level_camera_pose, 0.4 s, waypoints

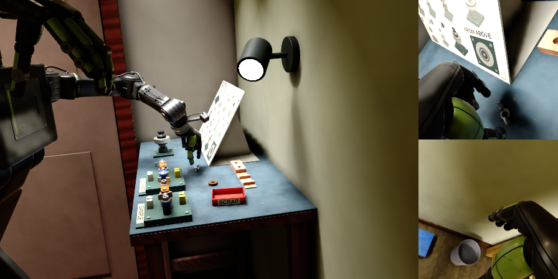R -190 43 472, -1 100 0, 100 1 -7, 96, tips 15 -12 123, 21 106 124, 4 106 125, -13 107 122, -28 104 102. L -83 410 1282, 0 100 0, -35 0 -94, 31, tips 15 -15 125, 15 -78 125, 7 -43 74, -10 -40 66, -21 -39 59. Base. Camera 459, -2 26 97, 100 8 0
R452511368499600500600501493096t500500500i500500500m500500500r500500500l500500500 L479603570500600500465500406031t500500500i500500500m500500500r500500500l500500500 B500500500

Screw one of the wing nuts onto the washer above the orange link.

L480610570500600500464500407031i500499500r499500500
